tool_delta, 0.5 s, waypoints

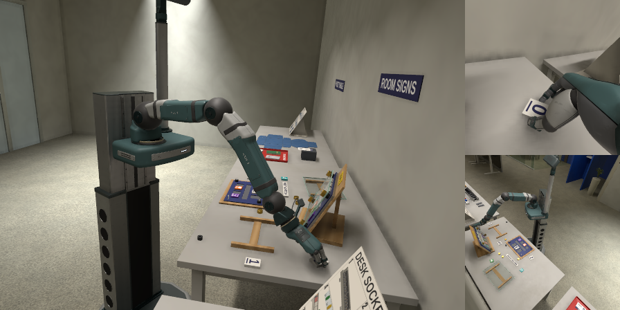R 312 591 860, 47 86 21, 41 0 -91, 23, tips 16 19 125, 15 70 125, 6 44 66. Base. Camera 606, 1 28 96, 100 -5 0

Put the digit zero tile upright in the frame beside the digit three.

R502500502517454451485t499507499i501494499m500500500 B500500500
